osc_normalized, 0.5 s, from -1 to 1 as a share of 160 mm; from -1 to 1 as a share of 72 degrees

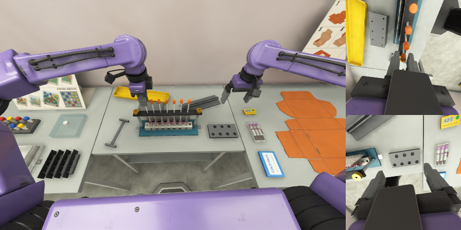R 478 -297 221, 0 0 -100, 0 -100 0, 94. L 469 100 247, 0 1 -100, -100 2 0, 20. Base. Head -3 56. Camera 121 -3 649, 56 -3 -83, -5 -100 0

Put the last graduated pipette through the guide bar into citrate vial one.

[0.000, 0.000, 0.000, 0.000, 0.000, 0.000, -1.00, 0.084, 0.264, 0.438, -0.007, -0.001, 0.000, -0.27, 0.000, 0.000, 0.000, 0.000, 0.000]
